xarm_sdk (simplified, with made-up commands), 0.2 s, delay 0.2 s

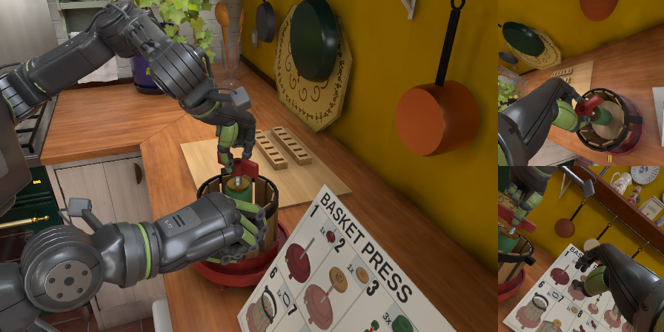R 618 -125 1160, 49 41 -77, 59 49 64, 23, tips 15 28 125, 24 65 126, 6 66 126, -10 40 66, -22 39 59. L 574 100 1152, 1 0 -100, -51 -86 -1, 12, tips 15 -27 124, 15 -64 126, 6 -45 63, -10 -43 56, -22 -42 51. Base. Camera 681 -494 1502, -12 85 -51, 99 14 -1
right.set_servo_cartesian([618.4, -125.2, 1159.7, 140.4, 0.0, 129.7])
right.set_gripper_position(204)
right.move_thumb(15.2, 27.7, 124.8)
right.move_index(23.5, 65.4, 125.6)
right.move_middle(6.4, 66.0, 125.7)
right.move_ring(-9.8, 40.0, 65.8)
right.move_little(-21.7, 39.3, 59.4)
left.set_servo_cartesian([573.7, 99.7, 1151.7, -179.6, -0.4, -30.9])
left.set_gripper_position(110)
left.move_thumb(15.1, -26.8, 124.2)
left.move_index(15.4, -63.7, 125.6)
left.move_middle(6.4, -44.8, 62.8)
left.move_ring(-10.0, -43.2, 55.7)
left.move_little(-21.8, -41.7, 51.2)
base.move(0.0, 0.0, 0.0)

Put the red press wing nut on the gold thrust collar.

right.set_servo_cartesian([618.3, -125.4, 1159.7, 140.4, 0.0, 129.7])
right.set_gripper_position(208)
right.move_thumb(15.4, 27.8, 124.8)
right.move_index(23.6, 65.9, 125.6)
right.move_middle(6.5, 65.9, 125.6)
right.move_ring(-9.9, 39.9, 65.8)
right.move_little(-21.5, 39.3, 59.5)
left.set_servo_cartesian([574.4, 99.5, 1143.0, -179.5, -0.3, -30.4])
left.set_gripper_position(0)
left.move_thumb(16.9, -45.3, 118.5)
left.move_index(18.1, -46.2, 119.7)
left.move_ring(-10.4, -42.7, 55.9)
left.move_little(-21.3, -41.5, 51.5)
base.move(0.1, -0.1, 0.0)
